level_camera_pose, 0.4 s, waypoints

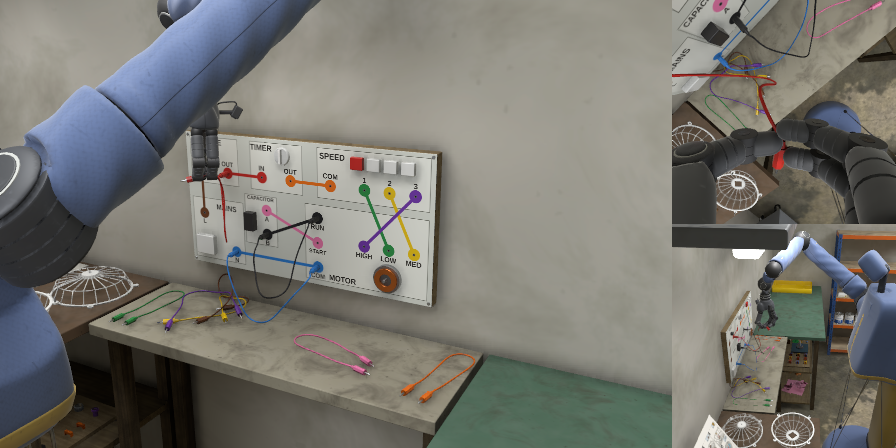R -286 332 1412, -4 100 0, 29 1 -96, 0, tips 0 -13 160, 15 2 159, -15 10 160. Base. Camera 1526, 0 29 96, 100 1 0
R428583603496600500529501404000t500500500i500500500m500500500 B500500500

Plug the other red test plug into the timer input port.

R430577606492599506454502411000t500526480i500482487m500479487
